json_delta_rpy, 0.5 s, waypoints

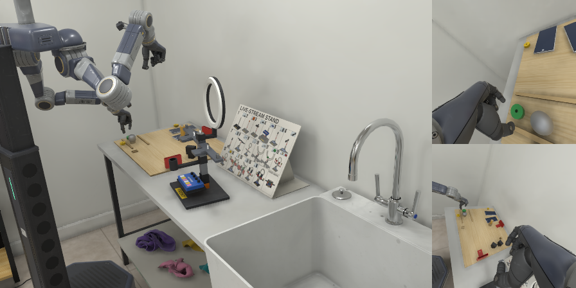R 347 -332 493, -7 16 -99, 91 43 0, 23, tips 16 20 107, 17 74 107, 6 43 74, -10 40 66, -22 39 59. L 548 234 70, 0 0 -100, -90 -44 0, 29, tips 15 -16 124, 15 -77 125, 6 -44 74, -10 -40 66, -21 -39 59. Base. Camera -703 -1781 828, 64 68 -36, 70 -71 -8

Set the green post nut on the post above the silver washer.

{"right": {"position": {"x": 0.3, "y": 0.0, "z": -0.3}, "rotation": {"roll": 0.1, "pitch": 0.0, "yaw": -0.1}, "thumb": {"thumb_x": 0.2, "thumb_y": 0.4, "thumb_z": 0.1}, "index": {"index_x": 0.0, "index_y": 0.1, "index_z": 0.1}, "middle": {"middle_x": 0.0, "middle_y": 0.3, "middle_z": -0.2}, "ring": {"ring_x": 0.0, "ring_y": 0.1, "ring_z": -0.3}, "little": {"little_x": 0.2, "little_y": 0.1, "little_z": -0.4}}, "left": {"position": {"x": 7.3, "y": -8.3, "z": -42.0}, "rotation": {"roll": -0.2, "pitch": -0.5, "yaw": -0.5}, "thumb": {"thumb_x": -0.4, "thumb_y": 0.1, "thumb_z": 0.2}, "index": {"index_x": -0.1, "index_y": -0.1, "index_z": 0.0}, "middle": {"middle_x": 0.0, "middle_y": -0.1, "middle_z": 0.0}, "ring": {"ring_x": 0.0, "ring_y": 0.2, "ring_z": -0.8}, "little": {"little_x": 0.2, "little_y": 0.0, "little_z": 0.0}}}
